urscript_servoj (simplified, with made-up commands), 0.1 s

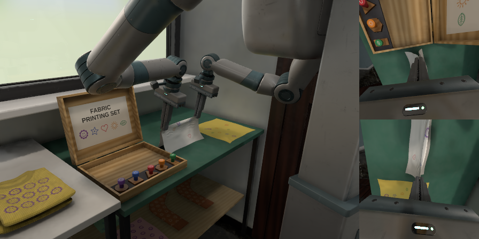R joints 28 13 -34 92 24 -96 107, 624 -122 111, 20 7 -98, 93 30 21, 2. L joints 47 24 -77 100 39 -91 0, 556 89 112, 20 7 -98, 93 30 21, 2. Torso joints 857. Base. Camera -350 562 502, 81 -49 -33, -51 -86 3
right: servoj([0.4928, 0.2321, -0.5992, 1.5973, 0.4122, -1.6690, 1.8699])
right: rq_move(250)
left: servoj([0.8257, 0.4177, -1.3445, 1.7540, 0.6790, -1.5812, -0.0084])
left: rq_move(251)
set_torso([0.857])
set_base([0.000, 0.000, 0.0000])

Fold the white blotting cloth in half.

right: servoj([0.4973, 0.2363, -0.5945, 1.6282, 0.3822, -1.5852, 1.8743])
right: rq_move(244)
left: servoj([0.8551, 0.4242, -1.3681, 1.7831, 0.5749, -1.5970, 0.0193])
left: rq_move(255)
set_base([0.000, 0.000, -0.0001])
